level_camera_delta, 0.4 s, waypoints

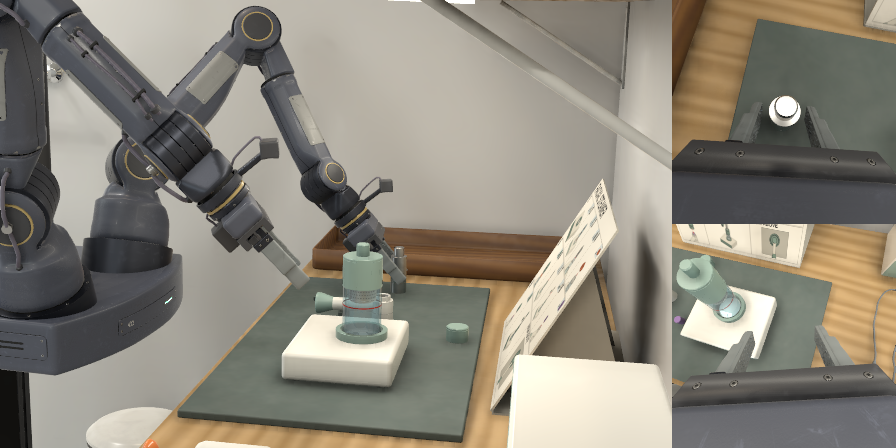R -52 345 1341, 66 74 12, 17 0 -99, 74. L 125 493 1905, 65 76 -7, -10 0 -99, 53. Base. Camera 1343, 0 21 98, 100 -1 0

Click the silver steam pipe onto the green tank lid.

R500500501500500500500 L500499500500501501467 B500500500
